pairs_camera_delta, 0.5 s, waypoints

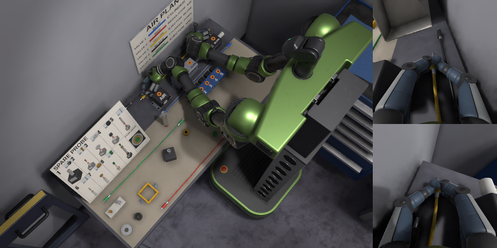R 106 -514 2162, 55 -47 69, 84 28 -47, 0, tips 0 -7 143, 12 -1 142, -12 16 147. L -218 -156 2034, -53 81 25, -60 -56 58, 0, tips 0 9 143, 12 4 143, -12 -14 147. Base. Camera 1862, -2 -35 -94

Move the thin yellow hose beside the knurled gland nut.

R: position x=-2 y=-8 z=-28 rotation rx=+0.0 ry=+0.0 rz=+0.1 thumb thumb_x=+0 thumb_y=+5 thumb_z=-2 index index_x=+0 index_y=+1 index_z=+0 middle middle_x=+0 middle_y=-15 middle_z=-6 | L: position x=+2 y=-13 z=-28 thumb thumb_x=+0 thumb_y=-8 thumb_z=-3 index index_x=+0 index_y=+2 index_z=-1 middle middle_x=+0 middle_y=+13 middle_z=-5 | base forward=+0 left=+0 turn_left=+0.0
